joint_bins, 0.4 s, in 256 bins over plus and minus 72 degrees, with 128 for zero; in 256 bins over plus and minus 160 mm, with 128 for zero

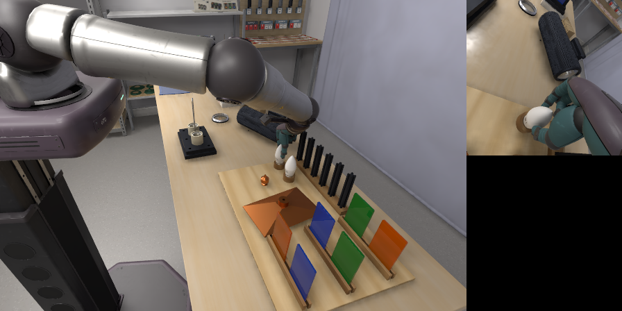R joints 12 97 60 59 -40 40 -71, 599 257 77, 0 -1 -100, 0 100 -1, 16, tips 15 24 124, 15 67 125, 7 44 67, -10 40 59, -21 40 53. Torso joints 837. Base. Camera 367 -487 578, 7 82 -56, 100 -8 1

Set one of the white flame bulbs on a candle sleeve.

129 119 128 135 130 130 133 4 128 128 128 128 128 128 128 128 125 128 129 127 128 129 127 128 128 128 128
